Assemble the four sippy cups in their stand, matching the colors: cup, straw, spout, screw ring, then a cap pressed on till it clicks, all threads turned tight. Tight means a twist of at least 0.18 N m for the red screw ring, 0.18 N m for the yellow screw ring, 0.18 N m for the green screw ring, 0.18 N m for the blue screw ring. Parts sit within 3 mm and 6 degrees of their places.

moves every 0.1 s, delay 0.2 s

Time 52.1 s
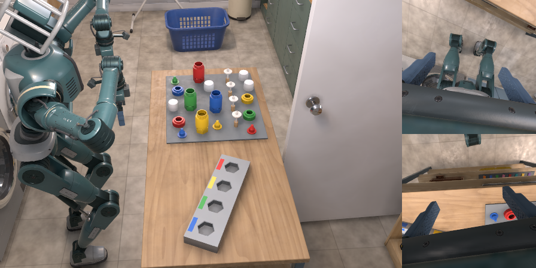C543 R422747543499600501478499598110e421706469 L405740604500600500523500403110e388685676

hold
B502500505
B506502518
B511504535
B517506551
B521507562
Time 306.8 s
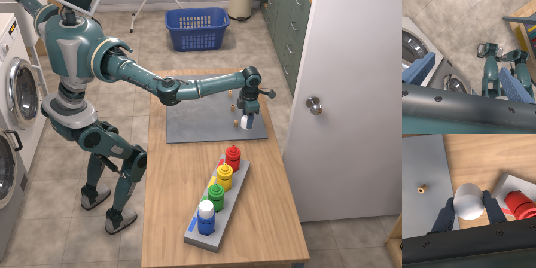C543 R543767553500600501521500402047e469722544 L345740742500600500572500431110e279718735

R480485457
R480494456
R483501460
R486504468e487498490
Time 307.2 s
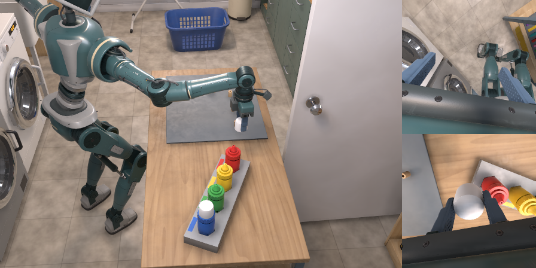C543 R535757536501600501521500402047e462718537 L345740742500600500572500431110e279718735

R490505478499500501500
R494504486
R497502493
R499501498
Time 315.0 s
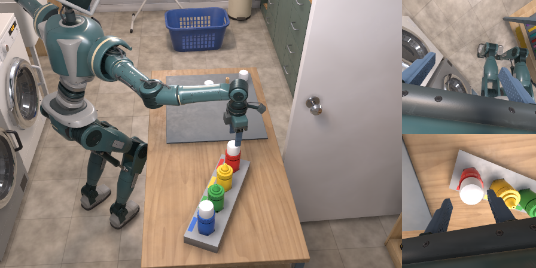C543 R531758523501600502522502403061e457716534 L343740742500600500573500432110e277718734

B507506567
B508506571
B508506572
B508506568
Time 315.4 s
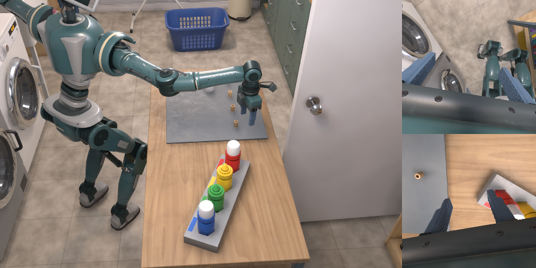C543 R545758555500600503538502407061e471716554 L325740741500600500583500444110e261718722

B507505560
B505504549
B503503535
B502502519
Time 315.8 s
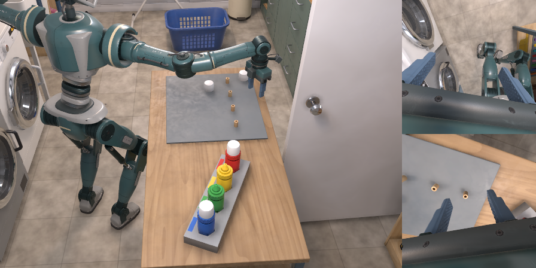C543 R556758597500600502555502417061e484716582 L304740736500600500592500462110e245718704

hold
hold
hold
hold
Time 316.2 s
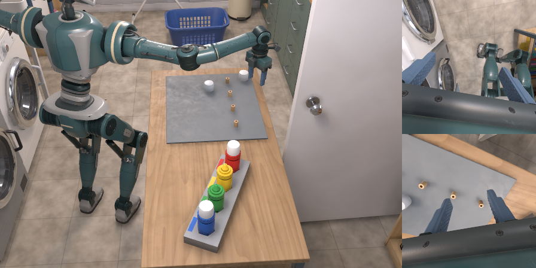C543 R558758612500600502561502421061e487716592 L296740733500600500595500468110e240718697

hold
R499503507500500500512
R499507516
R498511527
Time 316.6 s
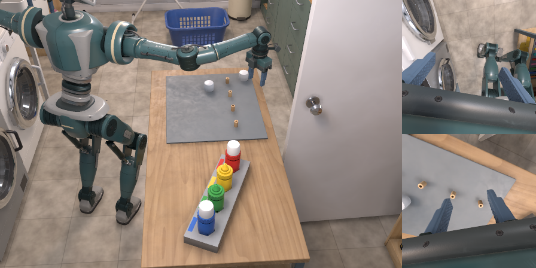C543 R558758611500600502561502421061e487716591 L297740733500600500595500468110e240718698

R497515534
R496518541499500500500
R496519546
R496520548
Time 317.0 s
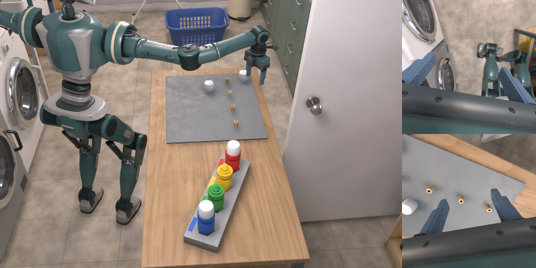C543 R557762621499600502561502421073e488717593 L297740733500600500595500468110e240718698

R496520547
R496520547500500499500
R496520547
R496520548
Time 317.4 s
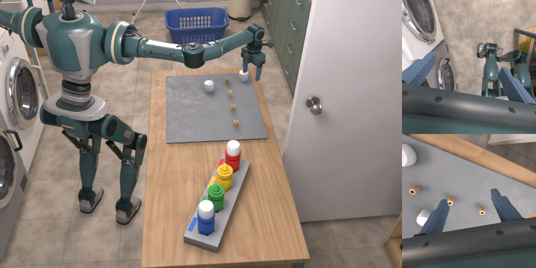C543 R555770641499600501561501420073e492720602 L297740733500600500595500468110e240718698

R496520547
R496520546
R496519544
R497517539
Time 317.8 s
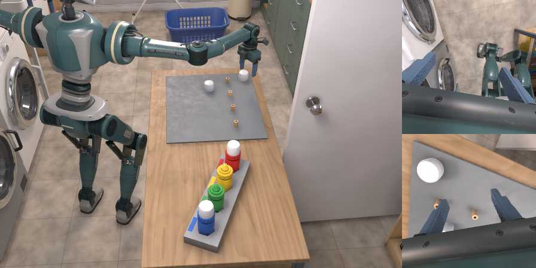C543 R554779661500600501561501420073e495725614 L297740733500600500595500468110e240718698

R498514531
R498510521
R499506513499499499500
R500503506
